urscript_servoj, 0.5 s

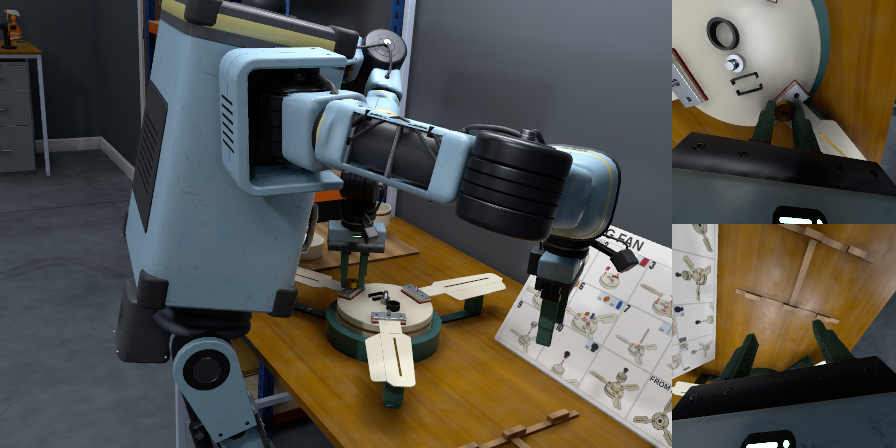R joints 103 73 -107 115 -96 77 -88, 382 -379 205, 0 0 -100, -76 -65 0, 74. L joints 108 3 -135 124 69 -50 -163, 241 51 97, 0 1 -100, -95 31 0, 23. Torso joints 506. Base. Camera -259 -1112 668, 34 88 -34, 94 -34 6
servoj([1.7960, 1.2675, -1.8603, 2.0105, -1.6695, 1.3405, -1.5293]) # right
rq_move(84) # right
servoj([1.8935, 0.0535, -2.3555, 2.1626, 1.2101, -0.8664, -2.8445]) # left
rq_move(201) # left
set_torso([0.506])
set_base([0.000, 0.000, 0.0000])

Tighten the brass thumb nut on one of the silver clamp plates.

servoj([1.7970, 1.2667, -1.8597, 2.0124, -1.6698, 1.3420, -1.5267]) # right
servoj([1.8168, 0.1198, -2.2879, 2.1736, 1.1804, -0.9578, -2.3580]) # left
rq_move(178) # left
set_base([0.000, 0.000, -0.0003])
